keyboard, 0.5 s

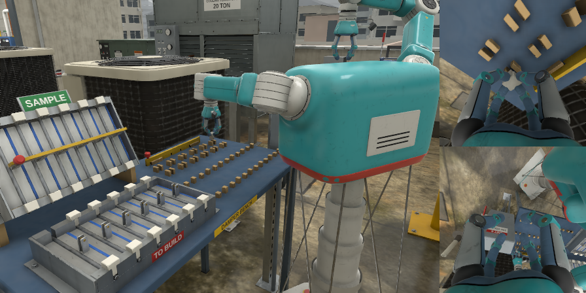R 467 92 1248, -1 100 0, -90 0 -43, 40, tips 0 -27 123, 26 0 123, 0 26 123, -26 0 123. L -43 430 1384, 1 100 1, -56 1 -83, 21, tips 0 16 121, 15 0 121, 0 -18 122, -14 0 120. Base. Camera 488, 0 34 94, 100 1 0

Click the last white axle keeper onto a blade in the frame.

L> a23 r64 s69 x15 thumb 0 -3 -5 index -3 0 -7 middle 0 2 -7 ring 3 0 -6
